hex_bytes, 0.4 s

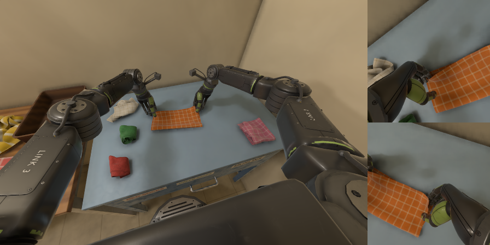R 70 520 496, -23 76 -61, -15 59 79, 30, tips 15 24 124, 21 69 125, 4 67 125, -13 66 122, -28 70 109. L -158 522 465, 30 79 -53, 15 -59 -79, 32, tips 15 -22 124, 21 -69 125, 4 -69 125, -12 -67 121, -28 -68 110. Base. Head -15 52. Camera 1374, 0 79 61, 100 0 0

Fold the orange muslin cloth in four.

8037F97FB800800800B687FE8138038017F08008047F38048008008008008008008067FE7F2800800800BB88047B28037F98128037FF82A7FF800800800800800800800800800800800
